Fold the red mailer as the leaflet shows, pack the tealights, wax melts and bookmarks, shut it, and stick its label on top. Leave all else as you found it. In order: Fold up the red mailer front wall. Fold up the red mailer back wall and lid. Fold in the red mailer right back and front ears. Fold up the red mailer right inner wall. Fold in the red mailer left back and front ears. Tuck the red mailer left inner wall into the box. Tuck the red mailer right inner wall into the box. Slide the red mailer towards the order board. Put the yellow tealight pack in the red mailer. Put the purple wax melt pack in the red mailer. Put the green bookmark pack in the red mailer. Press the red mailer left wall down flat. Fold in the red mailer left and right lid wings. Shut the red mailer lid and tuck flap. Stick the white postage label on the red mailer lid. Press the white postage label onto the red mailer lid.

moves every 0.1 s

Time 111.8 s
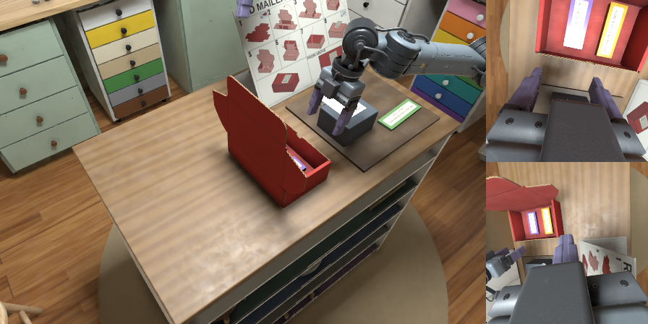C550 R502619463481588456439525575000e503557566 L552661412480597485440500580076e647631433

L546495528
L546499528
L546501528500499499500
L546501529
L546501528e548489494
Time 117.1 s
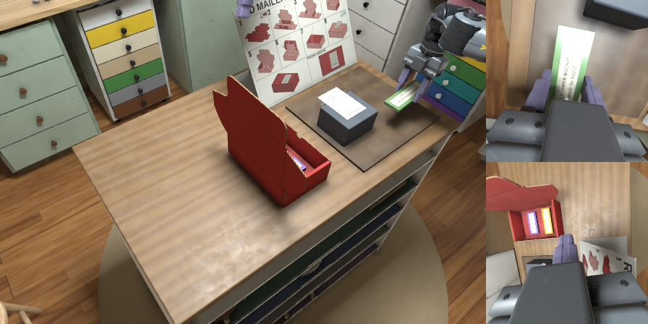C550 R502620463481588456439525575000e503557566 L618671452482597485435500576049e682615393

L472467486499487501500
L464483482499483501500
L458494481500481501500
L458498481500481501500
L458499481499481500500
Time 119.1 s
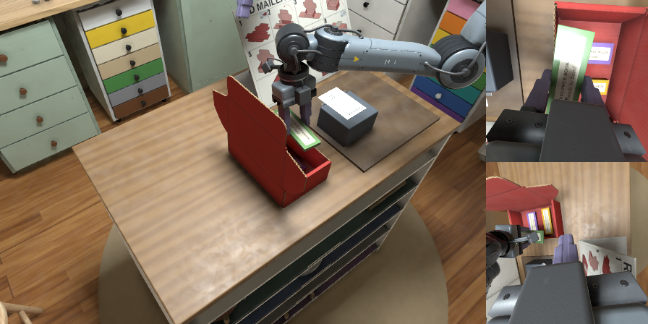C550 R502619463481588456439525575000e503557566 L533668413513597480414501449049e616621421

L475511489499489501500
L492505496500496501500
hold
hold
L498511498
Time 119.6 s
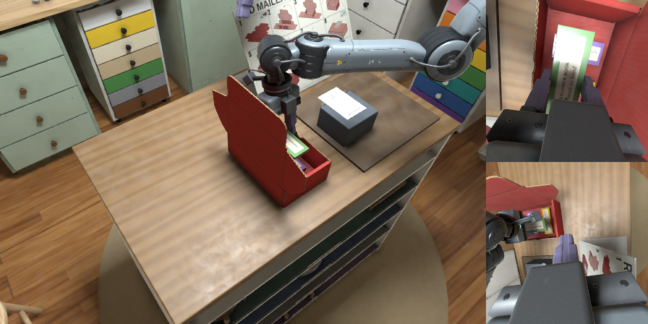C550 R502619463481588456439525575000e503557566 L527671411514597481420500440049e610617421

L497524497
L498532499
L499533500
L500528500
L500519500500500500514
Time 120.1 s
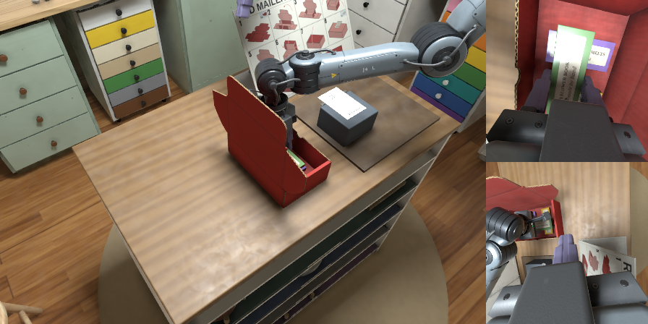C550 R502619463481588456439525575000e503557566 L526687410515597481420500441049e607616423

L499509500
hold
L500500500
hold
hold
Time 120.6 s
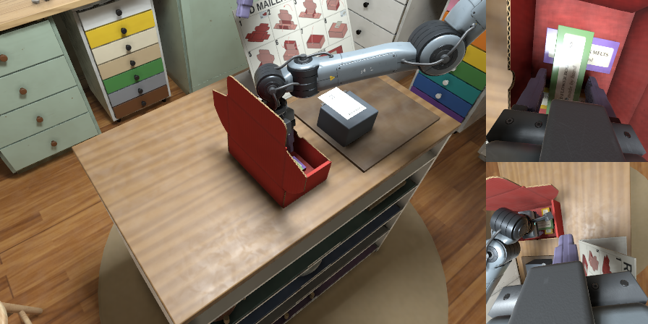C550 R502619463481588456439525575000e503557566 L526689410515597481420500441063e606615423

L500497500
L501486500
L501472500
L502461501
L502458502
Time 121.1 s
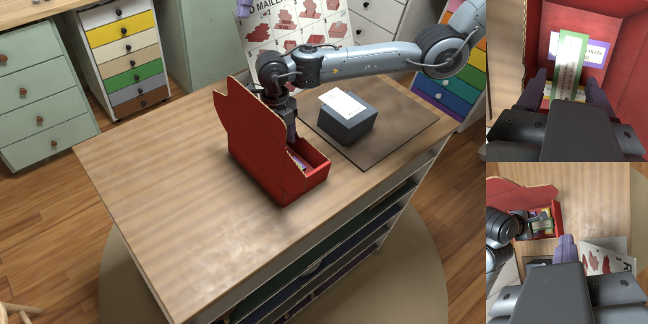C550 R502619463481588456439525575000e503557566 L526678410514597481420500441063e609617422

L502474501
L501491500
hold
hold
L503499496498508500468
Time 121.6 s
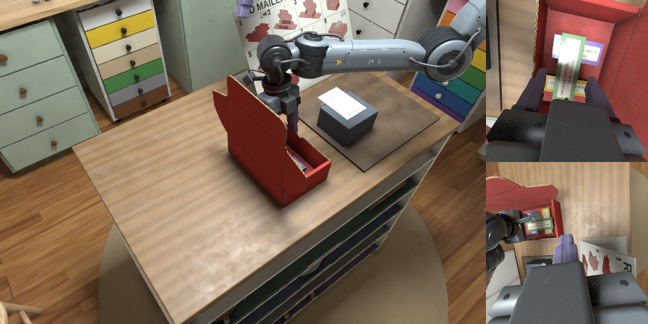C550 R502619463481588456439525575000e503557566 L527671410515597481420500441063e609617421

L507499492496516501500
L510499490495518501500
L509499490495518501500
L508498490496519500500
L509499490496519500500
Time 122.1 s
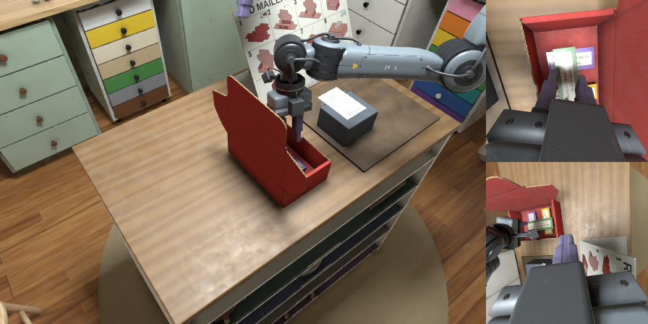C550 R502619463481588456439525575000e503557566 L531670405505595469405495470031e619621414

L508498491496518501500
R500500496500500499500 L508498491495518501500
R500498477502499496500 L508499491495518501500
R500495457504498492500 L507499490496518500500
R500494446505498489500 L505499488496518500500
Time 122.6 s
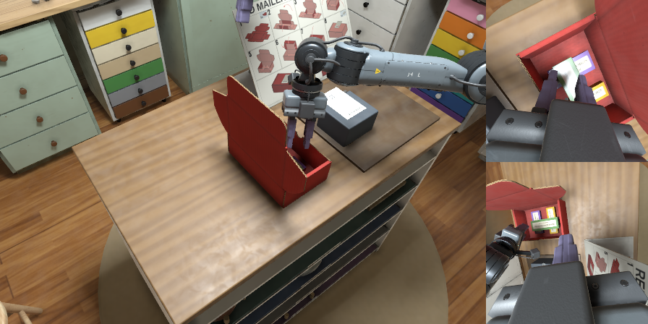C550 R502619453488590458439527575000e500557554 L536669400491592462400493505031e629622407

R500494446505498489500e490490435 L504501488496518501500
R500494447505497489500e495483438 L503503487495518501500
R500493447505497490500e500478436 L501503486495518501500
R500493446505498490500e506477436 L499503486496519501500e511494482
R501494447505498490500e513476435 L500504486496519500500e510493481
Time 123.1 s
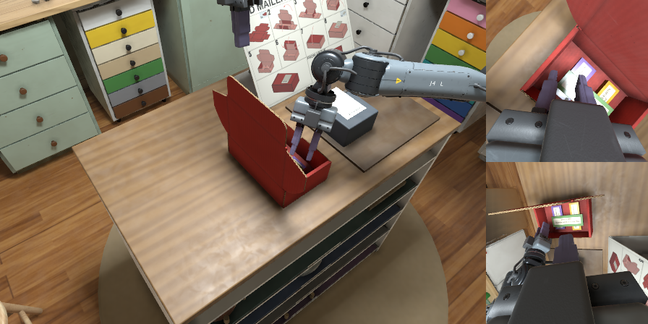C550 R502615423509594467442532575000e499549519 L537671393476588459409494540031e638621398

R504496447504498491500e519482435 L500503485496518500500
R508500448503499493500e526491436 L500505487496518501500
R517508452502500496500e528500444 L500505486496518501500
R523513458501500498500e527503454 L500504486496518501500
R516510475e516504473 L500504488496519501500
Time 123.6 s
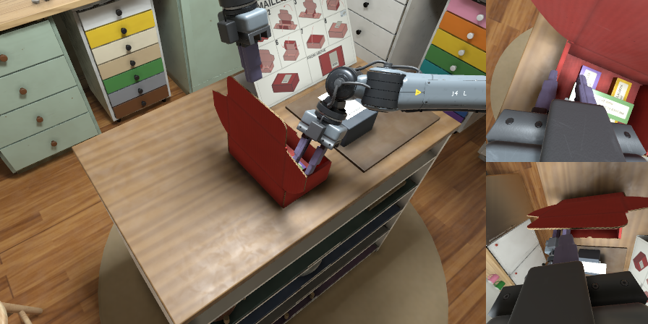C550 R509617397521594473444534576000e512544487 L537673386461585463428497569031e644615386

R505503491 L500503487496517501500
L500503493498510500500
L500501498499504500500
hold
L500500500
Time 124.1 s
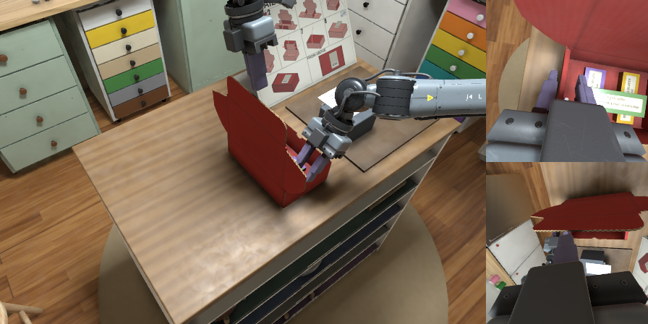C550 R510618394521594473444534576000e514545484 L536674382455583467441500581031e646610380

hold
hold
R499500500
hold
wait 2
L500515500
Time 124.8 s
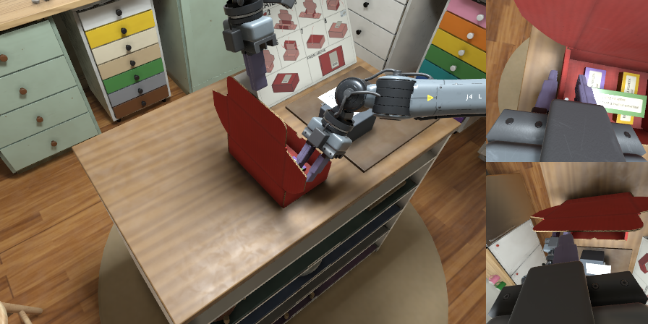C550 R510618394520594473444534576000e514545484 L536675382455583467441500581031e646610380

L500529500
L500535500
L500533500
L501526500
R500501500 L501518500500500500469e495500502
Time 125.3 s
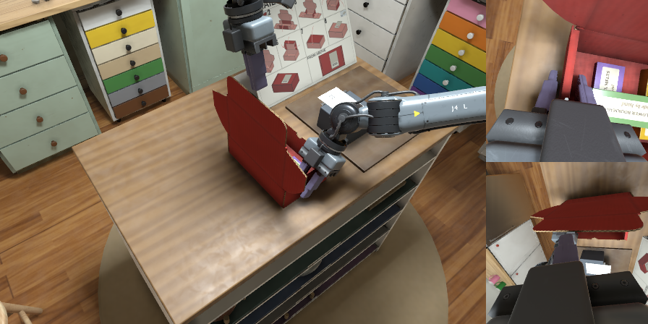C550 R510618394520594473444534576000e514545484 L537691382455583467441500580031e643612382

R500505500 L500509500e496499500
R500510500
R500512500
R501511500
R503509503
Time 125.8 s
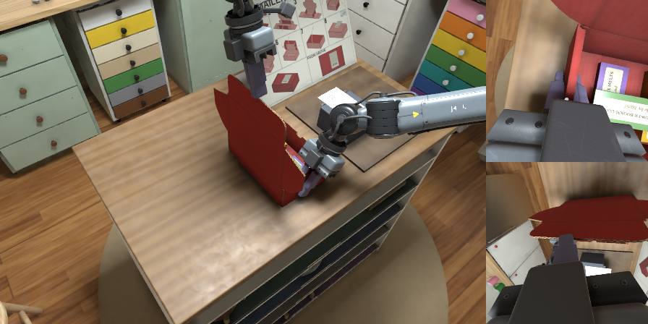C550 R511623394521594473444534576000e514547484 L537691382456584468441500581014e642611382

R507506506
R510504509
R514506512
R518509515
R521513517500500500500
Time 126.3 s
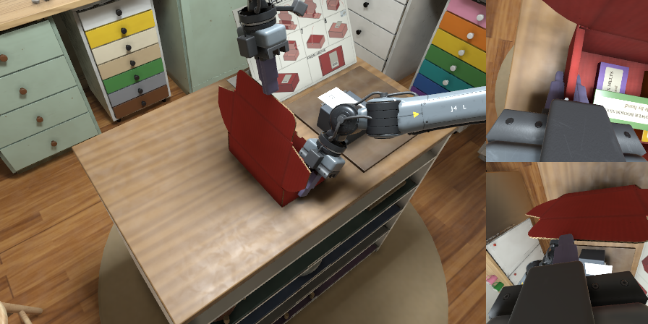C550 R518624399520594472444535575000e510550491 L537691382456584468441500581013e643611382

R522515518500500501500
R522518519
R520523518500500501500
R518527516499500503500e495514514
R516528514499500504500
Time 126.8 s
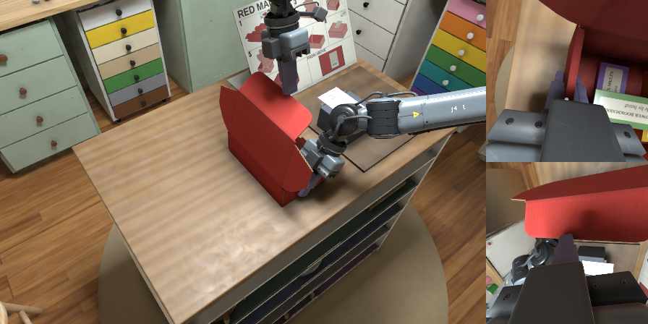C550 R529633407517594469443535574000e505556500 L537691382456584468441500581013e642611382

R513524513498500504500
R511525511498500504500
R508527509498500505500
R502528505497500505500
R496528500496500505500
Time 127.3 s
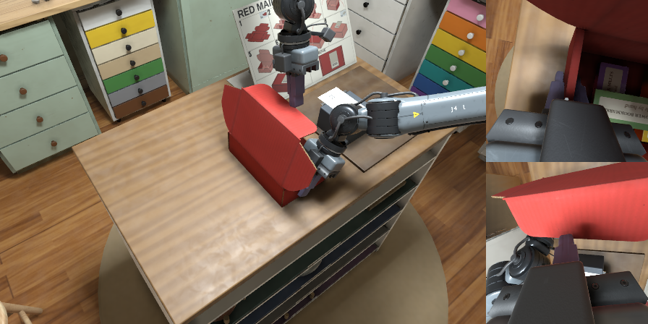C550 R533646410509593463440535572000e505564504 L537691382455583468442500581013e643611382

R489526495497500506500
R483523491497500506500e503506497 L500506500500499501518
R480518488497500506500
R481511488497501505500
R494498498500501500500
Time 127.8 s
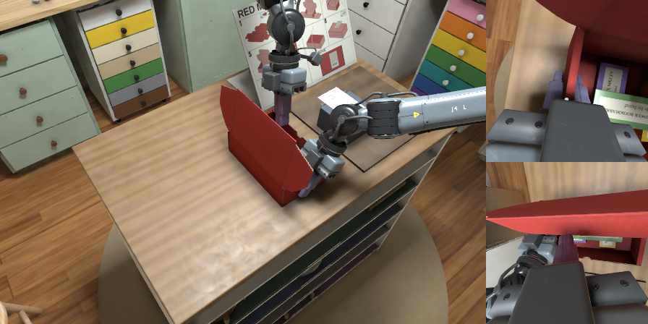C550 R525654405501591458437533570000e507569503 L536691382455583468441500581024e643611382

R509485509504500495500 L500506500499499501500
R513476511505500494500 L500505500
R510473510505500494500 L501502501
R499468515505500494500e493481507 L504487503
R488467523504499495500e489477517 L508470506
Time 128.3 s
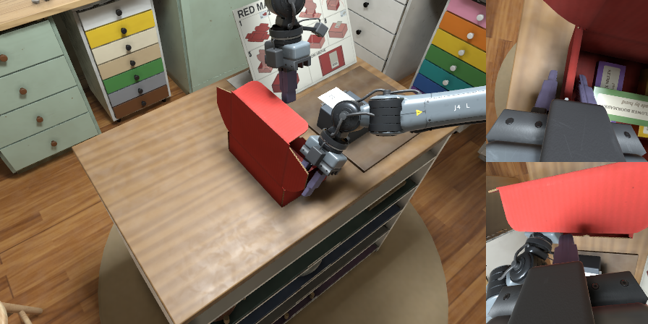C550 R527639412511593466441534573000e504562505 L538687383455583467441500581031e644611381

R478477531502496499500 L508459507
R473489536500494503500 L510458503500499500469
R471497539499493506500 L515464487501501499500
R469502538499492508500 L519472470501504499500e521492491
R466507532498492508500 L513477465504508497500e510490489
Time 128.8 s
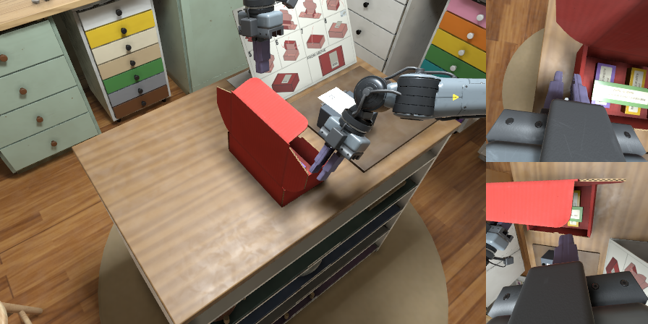C550 R512636431507594466429529565000e498557525 L545668376455584470444499583009e654609378

R462511526498492508500 L503479470507512495500e494491491
R457516518499492508500 L498480475509514494500
R456520509500493507500 L498481476509515493500
R456522505500493507500e500501499 L497481476509515493500
R457521502499493508500 L494482477508515493500e471474482
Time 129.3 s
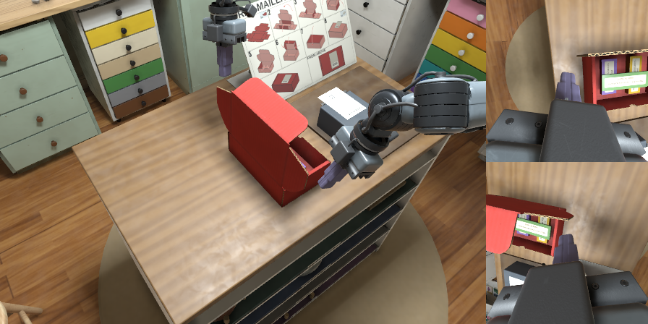C550 R489646438499594465417519553000e498557533 L544658363460591496468490594000e647602371

R463524493499495506500 L483485479507512495500e464471484
R472527485500497504500 L473488480505508496500
R484518488 L480494488503505498500
L493498497
hold
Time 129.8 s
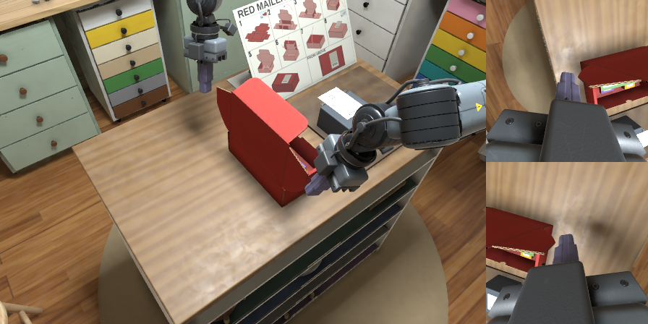C550 R478654434496593465414515549000e499561526 L536654357464593507478485596000e632592367

R501500499 L500500500
hold
hold
R501500500 L500500499
R501500499
L500500499
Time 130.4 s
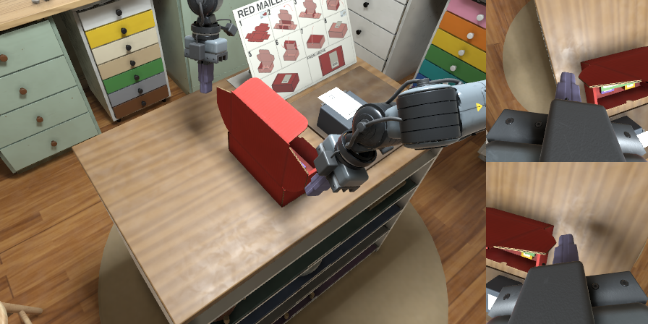C550 R479654434495593464414515550000e499561525 L536654356464593506478485596000e632592367

hold
hold
R504500499 L498501504
R508500497500501500500 L495501507500501500500
R509500497500502500500 L494500509
R508500497 L494499509500501500500
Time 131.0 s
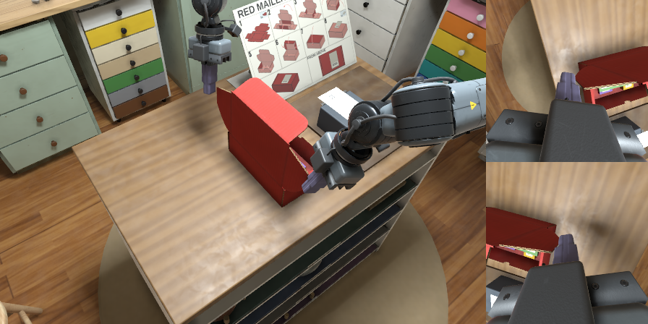C550 R481654433495593465415515551000e499561525 L534654358464593507479485597000e631593368

R507501496 L495500509
R507501496499501500500 L497501508
R513501502495504502500 L506501510499496505500
R522501507491507504500 L514501518499492510500
R529502506489509503500 L516502525501492512500
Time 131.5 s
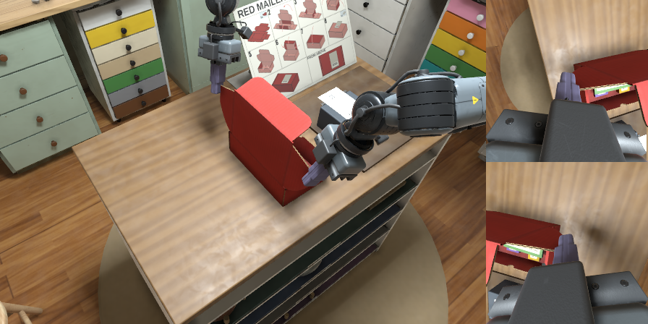C550 R487654434489591460418514555000e499563532 L537654363458591502474486596000e639597369

R528500500487509502500 L510501527502492512500
R527500494487508502500 L504501528503492512500
R525501494489508502500 L503502526503492512500
R522501491490506502500e503510507 L499501524502494511500
R519500488490505502500 L495501522501495510500
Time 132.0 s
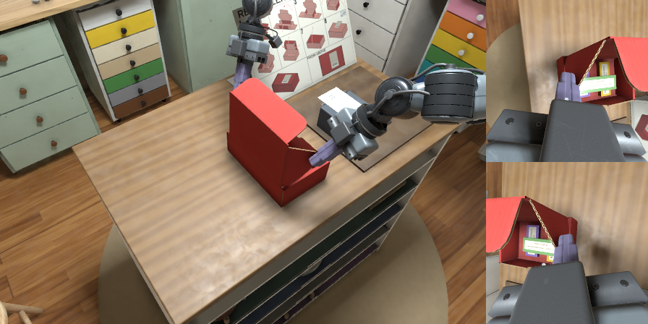C550 R500655433478580444426523563000e501570541 L540654377440580498465476591000e657605374

R515501487492504502500 L492501519500496508500
R512502487494503502500 L492502515499497506500
R506501492 L494501508500498504500
R500500499 L499500501501499501500
R491500509502501496500 L506499488503499496500
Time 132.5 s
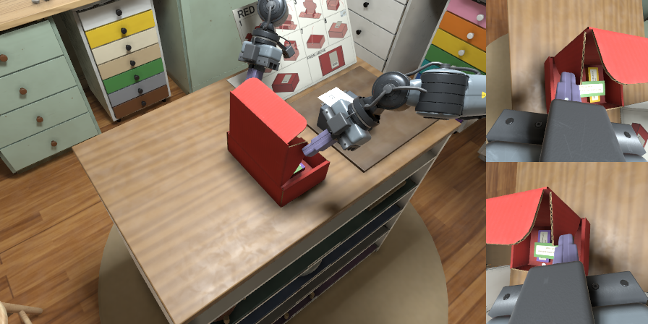C550 R505655428473574439429527565000e502574540 L537655383433574495463473589000e660609378

R481499519505502491500 L511499476506499492500
R469499523507502488500e496484511 L510499464509498490500
R464500521507503487500e496484507 L508500460510497490500
R475499512504502492500e498491503 L504499472507498494500
R492500504e499497501 L502500490502499497500
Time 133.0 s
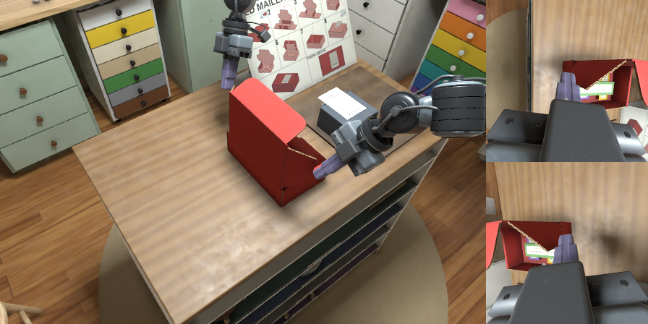C550 R491654437485583447437533570000e500568545 L541654367444583503455467583000e654603372

hold
hold
L500499500
hold
R497498494501502498500 L493499500502499499500
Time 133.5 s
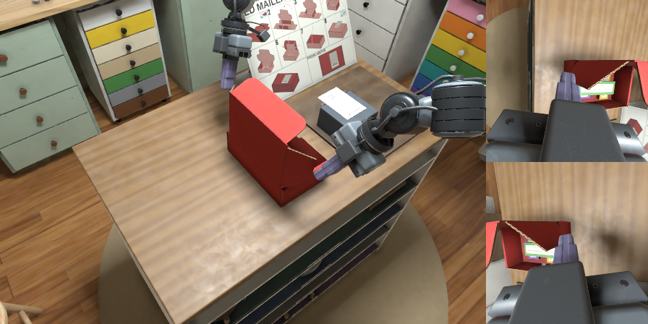C550 R491655438485584447437533570000e500568545 L542654367445584503454467583000e653603372

R491495482501504495500 L479495499504497498500
R489493472501504495500 L468493500504496498500
R493496468 L466496505
R501499474 L475499510501499499500
R508500487 L490500511
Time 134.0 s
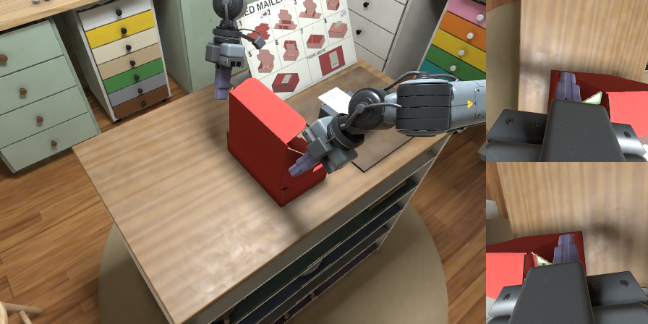C550 R488653425487585449442535574000e500569531 L527652369448585505450464579000e637603374

R510500496 L500501511
R510501498e500498498 L502501511
R509500495 L498500511
R509500491 L495500512
R508500492 L495500510
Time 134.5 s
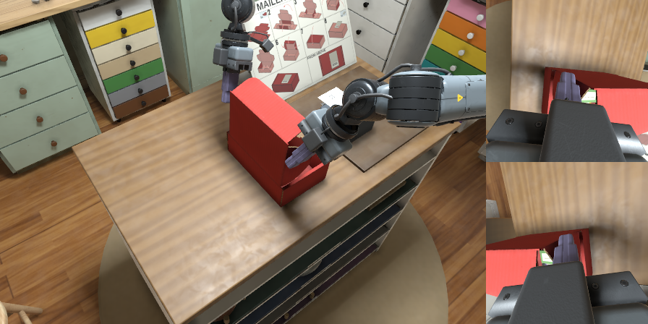C550 R493653422487585449442535574000e500569528 L527653374448585505450465579000e637604375

R505500495 L497500506
R505501499 L500501505
R508502501 L504502508
R513505505 L509505511
R518508508498499500500 L513508514500501501500
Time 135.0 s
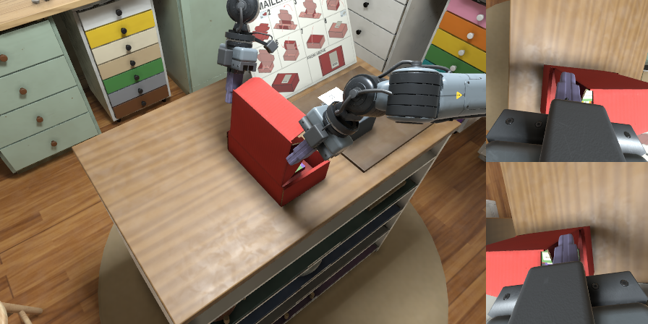C550 R496653423486585450442534574000e501570529 L528653376448585504450465579000e639605376

R521512510498499502500 L515512516499501503500
R521515510497499503500 L515515516498501505500e529509503
R520517509496499504500e503510512 L514518515497500505500
R519519508496499504500e504511510 L513520514497500505500
R516520506496499504500e505513508 L511521513497501506500
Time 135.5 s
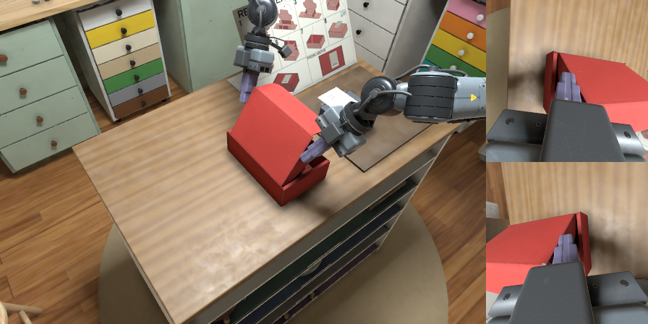C550 R504660429480581445439534572000e502574537 L537659382441581499452466581000e654609378

R514521505495499505500e505514507 L509521512497501506500
R513521503495499505500 L507521510497501506500
R511522502496499505500 L506522509497501506500
R509520501496499504500 L504520507497501506500
R506516500496499503500 L502516506498501504500
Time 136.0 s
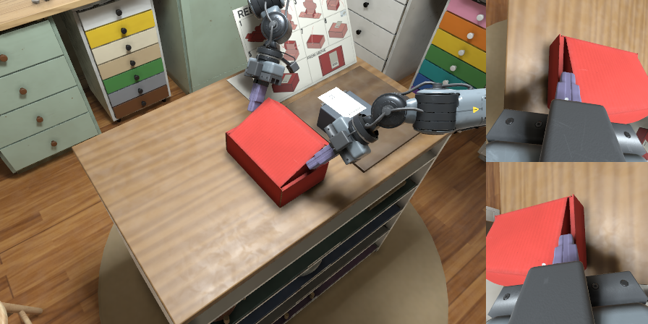C550 R509671432472575440436532570000e505582540 L541670386433574494456467584000e665612382

R504510498 L500510505499500503500
L499505504
R502497497500499499500 L498498503501501500500
R501489496501499497500 L497490502503501497500
R499483495502500496500 L495485500503501496500
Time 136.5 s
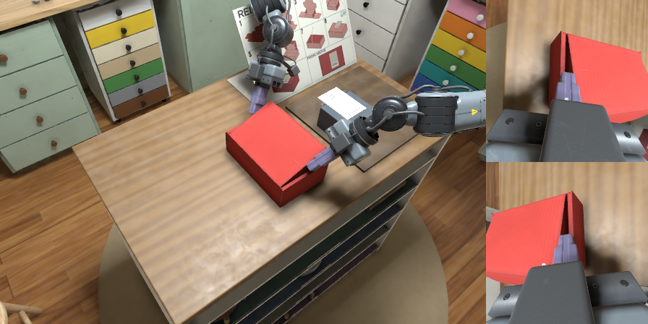C550 R509671432472574439436532569000e505583540 L542671386434574494455467583000e665612382

R497482494502500495500 L493483499503501497500
R497484493502499495500e495488495 L493485499504501497500
R497487493501499496500 L493487499504501497500
R497490496501499497500 L495490498
R497494501 L499495497
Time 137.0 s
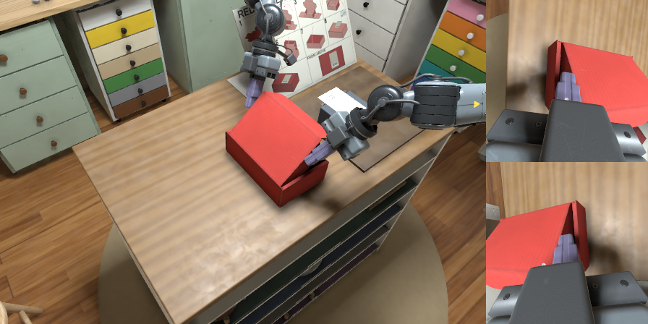C550 R507664431477579443438534571000e503578539 L539664384438579497454466582000e659610380

R495497506 L504498494501500500500
R492499510 L507500489
R492501510 L507500489
L504500494
hold
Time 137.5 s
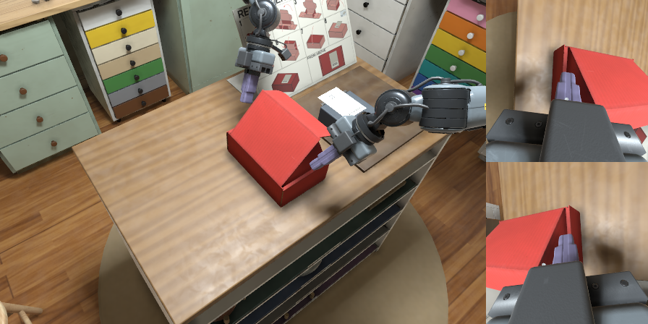C550 R504663434478579443438534571000e503576543 L542663380438579498454466582000e662609378

R500500500
hold
hold
hold
R499500501
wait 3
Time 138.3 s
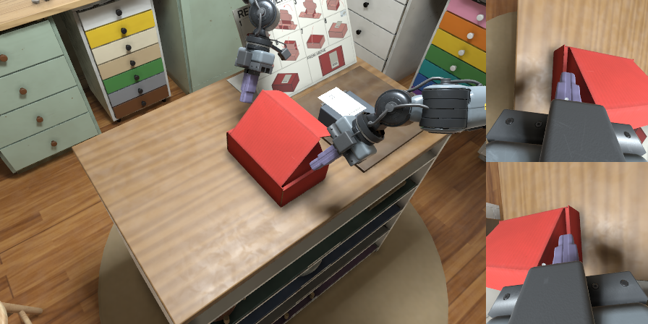C550 R504663434478579443438534571000e503576543 L542663380438579498454466582000e662609378

R492495499499497495500 L515493506498501500500
R484491497498494491500 L531486514497502500500
R483492493497492488500 L536487522496503500500
R487497488496491486500 L533491529495503500500e532489498
R488498486496491486500 L529492535495503500500
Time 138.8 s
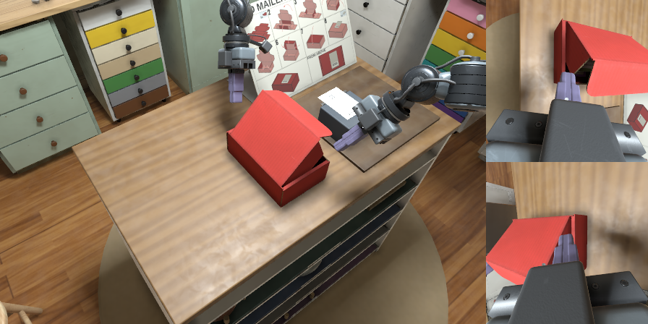C550 R497661431501578437438550560000e502574543 L558658391438578495457472586000e675605377

R490498484497492487500 L522491537496502500500
R500500478498493488500e499501472 L503491539497502500500
R511501471498494491500e501503469 L484492539
R521503466498497495500e504507469 L473492538
R527504467 L470494537
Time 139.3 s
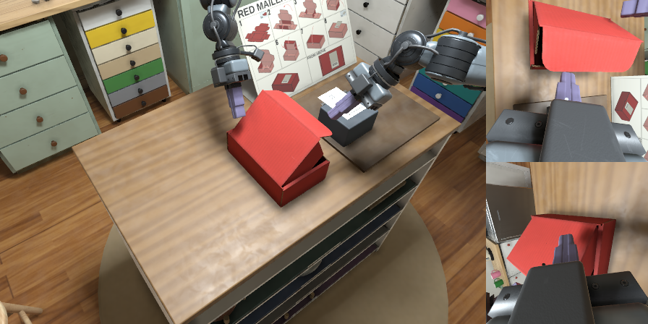C550 R502661416521573435441562552000e502575528 L553653412438578494459475588000e671611383

R520504479500500500500 L468496535
R507502493 L467499535
R501502500 L466501536
L469502533
R502501499 L479505517
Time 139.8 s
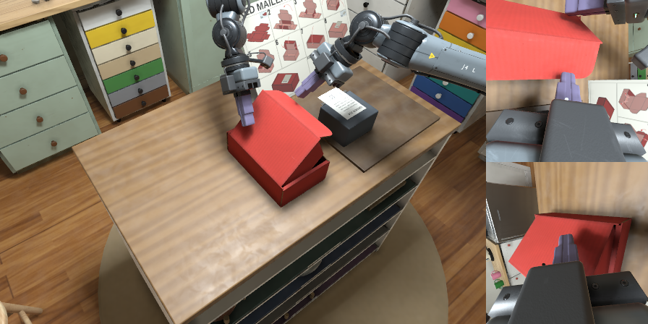C550 R505662412520574435441562552000e504577524 L536653431438578494459475588000e650620394

R502501499 L489509502
R503502499 L493514494500500501500
R502501500 L492516493
R501501500 L492512494
R501501499 L494507496
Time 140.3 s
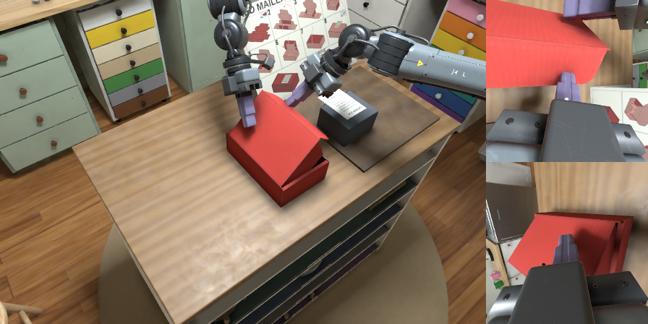C550 R507663412520574435441562552000e504578524 L531660428437578493459475588000e646619392

R502501499 L496505497e496499497
R502501499 L496505496e496499497
R502501500 L495504495e496499499
R502501499 L495504496
R502502500 L494503496
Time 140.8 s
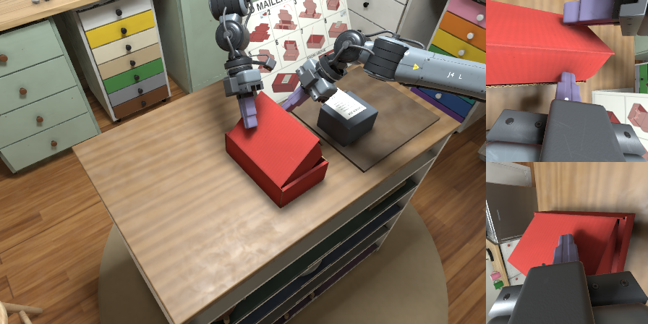C550 R507664412520573435441562552000e504579524 L529662426437578494459475588000e644618391

R503502500 L494503496
R503502499 L494502496
R504503499 L494502496
R506505500 L497503498
R507507502 L501505501
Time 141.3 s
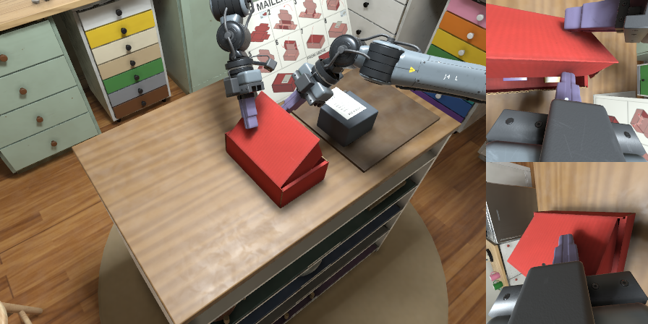C550 R508664412519573435441562552000e504579524 L527664425438578493459475588000e643618391

L502504502
hold
hold
hold
R502507502501499500500 L499506500500499500500
R502510501501498500500 L499512500500498500500
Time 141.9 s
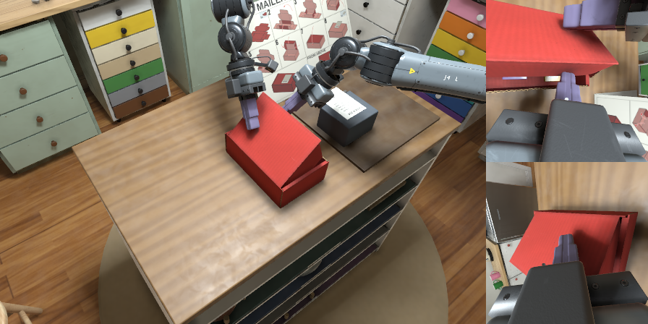C550 R509665411520573435441562551000e505580524 L528666425438578493459475588000e643618391

R503512502 L502515502
R504512503 L504514503
R505512503 L507515504
R504511503 L507511503
R503511502 L512497497501500498500
